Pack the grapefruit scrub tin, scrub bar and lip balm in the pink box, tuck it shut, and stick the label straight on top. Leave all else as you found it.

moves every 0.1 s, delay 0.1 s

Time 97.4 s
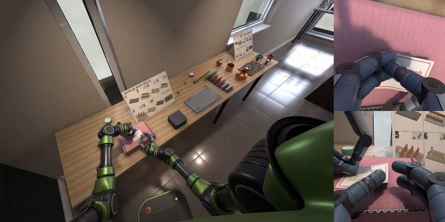C552 R460703353447504585583485553010t500486645i512512647m488515647e551657257 L439706356517597519572475564000t500499641i512501644m488501644e438653251

hold
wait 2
R499500501
R498500501
hold
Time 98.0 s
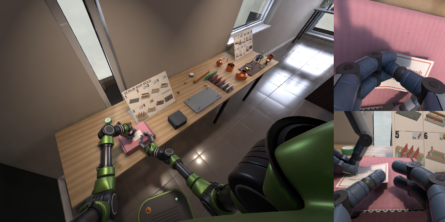C552 R460703353447504585583485553008t500486645i512512647m488512647e551657257 L439706356517597519572475564000t500499641i512501644m488501644e438653251

hold
hold
R509492504 L499499498
R518483509500501499500 L502490499
R530477515 L513484503t500489495i500509496m500508496
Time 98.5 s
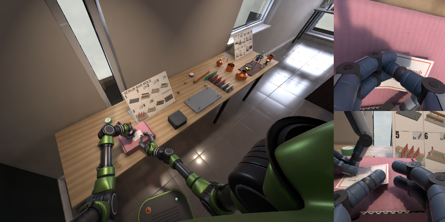C552 R460703354447504585583485553008t500486645i512512647m488512647e551657257 L439706356516597519572475564000t500499642i512501644m488501644e438653251

R536476518 L526482507t500494497i500505497m500505497
R537481518500500500500 L528492508t500497499i500503498m500503499
R531486516500499501500 L522505507t500498499i500503498m500502499
R519493511 L512515505t500496498i500505498m500504498
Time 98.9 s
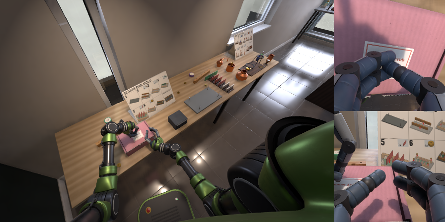C552 R471695359447505585584484553008t500486645i512512647m488512647e554657251 L445702357516597518572476565000t500499642i512499645m488500645e440653251

R508497505501500501500 L506518503t500497499i500505498m500504498
L503513502t500496499
R500499499 L504506502t500497499
L507505503
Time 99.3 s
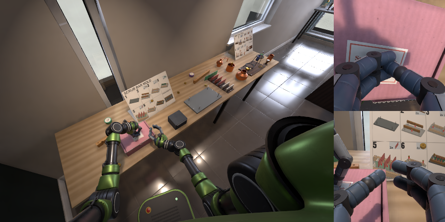C552 R476694362447504584583485553008t500486645i512512647m488512647e553657251 L448706359516597518572476564000t500499643i512499645m488500645e440653252

L511504506t500498499i500503499m500503499
L512504507
L512503507t500497499i500504499
L510498504t500496498i500504498m500504498
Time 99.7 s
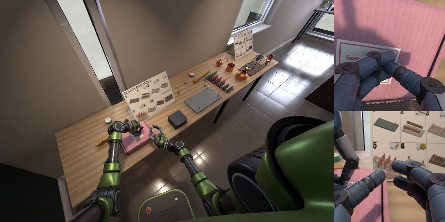C552 R476694363447503585583485553008t500486645i512512647m488512647e553657252 L451706362516597519572475564000t500499643i512499645m488500645e441652255

L508493501
L503489495t500498499i500503499m500503499
L498488488t500497499i500504498m500503498
L494496483
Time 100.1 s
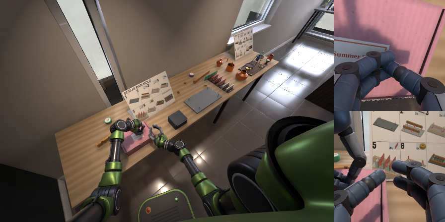C552 R476694362447504585583485553008t500486645i512512647m488512647e553657251 L454704362516597518572476565000t500499642i512499645m488499645e442652254

L493505484t500498499i500504498m500503498
L494511489
L496512493t500498499
L495509495t500497499i500505498m500504498
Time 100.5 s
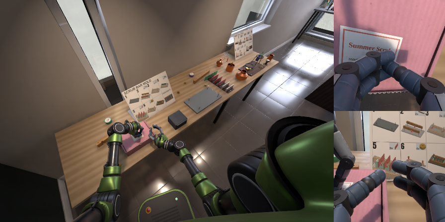C552 R476693362447503585583485553008t500486645i512512647m488512647e553657251 L452705357516597518572476565000t500499642i512498646m488499645e442653250

L493504494t500496498i500505498m500505498
L487504489t500495498i500505498m500505498
L481504485t500496498i500504498m500504498
L477504482t500497499i500503499m500503499
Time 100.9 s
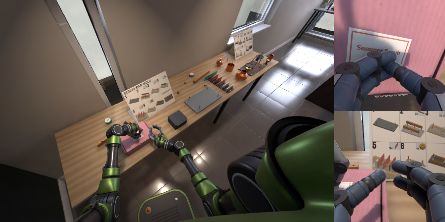C552 R476694363447503585583485553008t500486645i512512647m488512647e553657251 L449706356516597519572475564000t500500643i512500645m488500645e441654249

L477503481
L479503482t500495498i500504498m500504498
L482500485t500497499i500502499m500502499
L487492488t500498499m500501499
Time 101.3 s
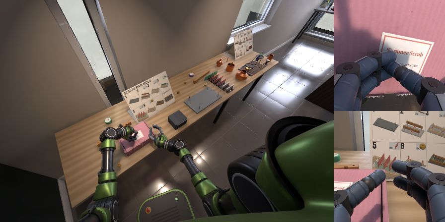C552 R476694363447503585583485553008t500486645i512512647m488512647e553657252 L442706350517597519572475564000t500500643i512500645m488500645e440655244

L490484491
L495484494t500498499
Lt500496499i500505498m500504498
Lt500496498
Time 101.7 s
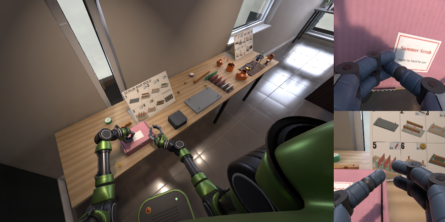C552 R476693362447504585583485553008t500486645i512512647m488512647e553657251 L438703347516597519572475564000t500499642i512499646m488499645e440655242

Lt500498499i500504498m500503498
Lt500501500i500502499m500501499
Lt500499500i500503499m500502499
Lt500496498i500505497m500505498
hold
R501499499 Lt500499500i500503498m500503499
Lt500497499i500504498m500503498
hold
Lt500498499i500503498m500503498
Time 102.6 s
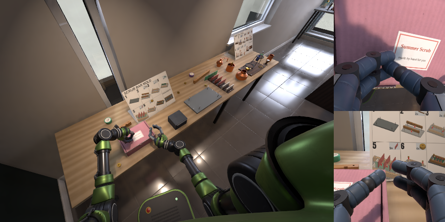C552 R476693362447504585583485553008t500486645i512512647m488512647e553657251 L438702347516597518572476565000t500499643i512498645m488499645e440655242

Li500504498
Lt500497499i500505498m500504498
Lt500496498i500506498m500505498
R506495498t500493500i500508500m500507500 L500493499t500498499i500504498m500503498
R519486496t500485500i500516500m500516500 L499480497t500510502i500493500m500492501
R532477494t500486500 L493467489t500524503i500481501m500480501
R538472493 L483458474t500529503i500475501m500474501
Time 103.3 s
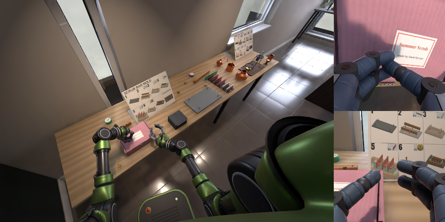C552 R480691362447504585583485553027t500477646i512521647m488521647e554656249 L438698346516597518572476564000t500500642i512497645m488498645e440655242

R534475493 L473459460m500478502
R520484495 L465467449t500512501i500487501m500487501
R508493498 L463477446i500494500
L466485451t500502500
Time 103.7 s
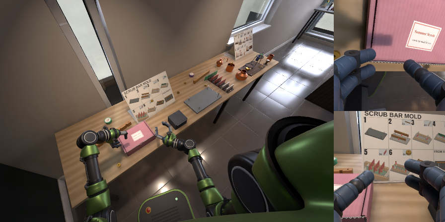C552 R490683360447504584583485553039t500471645i512528647m488528647e554655242 L428685333516597519572475564037t500528646i512473647m488474647e440656236

L475490464i500499500m500499500
L486495479
hold
hold
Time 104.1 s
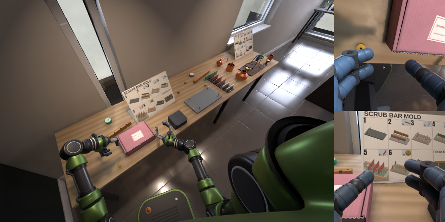C552 R490683360447504585583485553039t500471645i512528647m488528647e554655242 L420682321516597519572475564040t500529645i512472647m488472647e442657229

hold
hold
hold
hold
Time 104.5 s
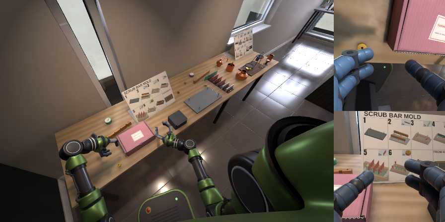C552 R490683360447504585583485553039t500471645i512528647m488528647e554655242 L420682321516597518572476565040t500529645i512472647m488472647e442657229

hold
hold
hold
hold
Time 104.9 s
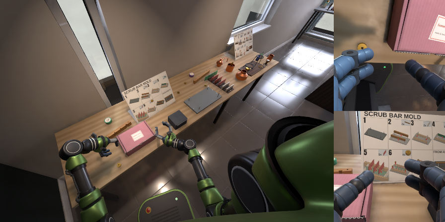C552 R490683360447503585583485553039t500471645i512528647m488528647e554655242 L420682321516597518572476565040t500529645i512472647m488472647e442657229

done
